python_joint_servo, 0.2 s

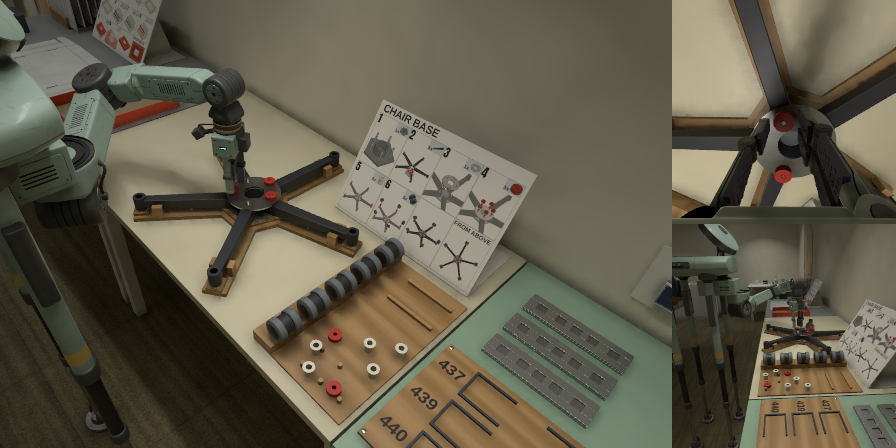R joints -60 97 69 128 71 102 163, 576 -29 95, 0 0 -100, 81 59 0, 36. Torso joints 531. Base. Camera 40 -884 828, 55 51 -66, 71 -70 6
arm.servo_j([-1.049, 1.700, 1.207, 2.234, 1.237, 1.774, 2.839])
arm.gripper.move(0.036)
torso.move(0.531)
base.move(0.000, 0.000, 0.000)

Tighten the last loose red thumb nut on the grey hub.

arm.servo_j([-1.048, 1.723, 1.201, 2.219, 1.218, 1.768, 2.742])
